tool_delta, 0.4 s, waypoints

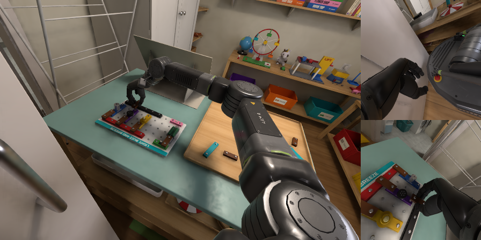R -141 429 567, -1 100 0, -93 -1 38, 15, tips 15 33 124, 24 63 125, 6 63 125, -10 43 56, -22 42 51. L -136 806 -316, 9 99 15, 21 13 -97, 31, tips 15 -23 124, 21 -70 126, 4 -70 125, -12 -71 122, -28 -73 109. Base. Head -45 34. Camera 1245, 9 66 74, 99 -14 0

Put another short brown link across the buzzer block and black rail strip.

R500499514499500502486t501518494i499491497m500491496r500500500l500500500 L500500500500500500499t500500500i500500500m500500500l500499500 B500500500
